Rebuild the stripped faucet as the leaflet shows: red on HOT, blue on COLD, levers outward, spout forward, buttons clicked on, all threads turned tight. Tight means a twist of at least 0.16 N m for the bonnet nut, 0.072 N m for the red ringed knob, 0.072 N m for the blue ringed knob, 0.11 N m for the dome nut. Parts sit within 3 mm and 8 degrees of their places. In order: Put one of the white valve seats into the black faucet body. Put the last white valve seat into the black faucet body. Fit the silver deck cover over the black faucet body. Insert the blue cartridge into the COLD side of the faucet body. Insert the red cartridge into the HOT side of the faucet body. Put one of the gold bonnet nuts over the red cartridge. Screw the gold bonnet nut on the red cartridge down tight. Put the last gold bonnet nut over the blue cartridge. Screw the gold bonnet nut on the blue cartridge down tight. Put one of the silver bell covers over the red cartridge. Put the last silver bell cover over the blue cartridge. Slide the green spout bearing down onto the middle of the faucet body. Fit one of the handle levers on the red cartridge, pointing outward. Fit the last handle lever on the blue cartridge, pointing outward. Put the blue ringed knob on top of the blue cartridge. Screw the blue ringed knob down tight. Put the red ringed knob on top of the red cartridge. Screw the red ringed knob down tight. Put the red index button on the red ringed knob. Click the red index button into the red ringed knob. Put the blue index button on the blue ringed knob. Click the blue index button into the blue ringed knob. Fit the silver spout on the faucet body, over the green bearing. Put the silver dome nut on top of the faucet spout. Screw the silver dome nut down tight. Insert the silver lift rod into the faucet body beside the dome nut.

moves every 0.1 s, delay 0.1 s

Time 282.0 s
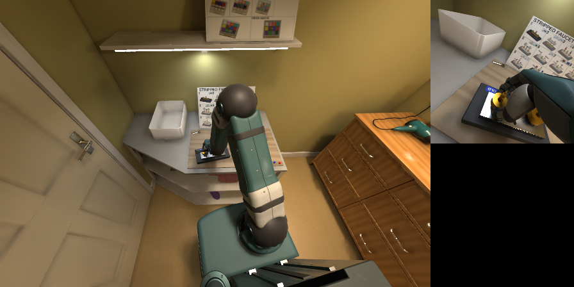C552 R485689379460591506512499599029t514525624i523568625m506568625e514558324 E488552

R504502497504521525500t504514497
R502501499502508510500
hold
hold
hold
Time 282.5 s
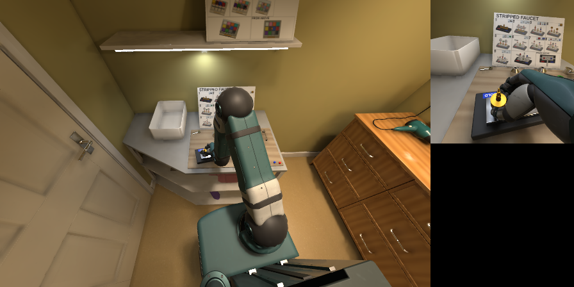C552 R485689379443580518531500595029t514525624i523568625m506568625e514562328 E488552

hold
hold
R499499500
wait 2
R496498502498485482500t503511498i500494499m500496499
R493497503496469466500t501504500i500498500m500499500
R492497503499459460500t499499500i500501500m500501500
R493498501503455462500t499497500i500503500m500503500
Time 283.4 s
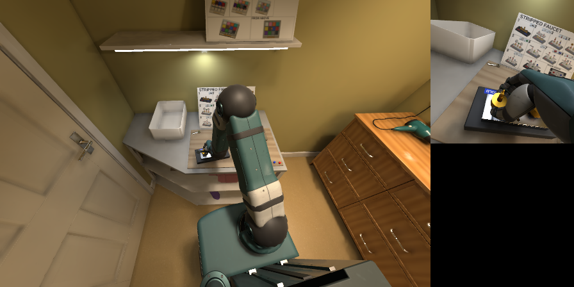C552 R484689379468595503502498600030t515524625i524569626m506569625e514558324 E488552

R494499499509453465500t499496500i500505500m500504500
R494500496514453469500i500504500m500504500
R495501495521454471500t500498500
R496502494527455473500
R499504493534460476500m500501500
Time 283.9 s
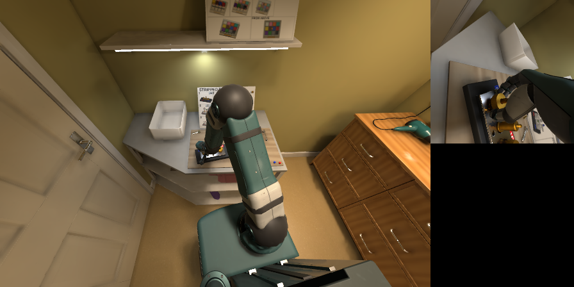C552 R484689379522592532420498561039t514520625i524574625m506574625e510556321 E488552

R499505492536466479500
R500503494525480487500i500501500
hold
R500501500502499499500
hold
